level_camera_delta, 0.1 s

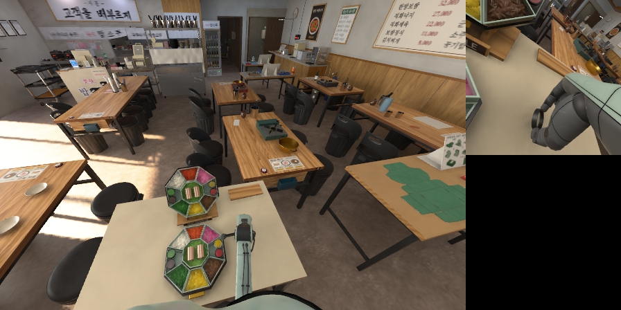R 53 920 412, 6 100 -1, 8 0 100, 23, tips 19 26 148, 20 84 150, 8 53 80, -14 50 72. Base. Head 38 40. Camera 1764, 0 64 77, 100 0 0

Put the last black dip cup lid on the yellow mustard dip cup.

R501499500502500520485t501506499i501495499m500500500r500500500 B500500500
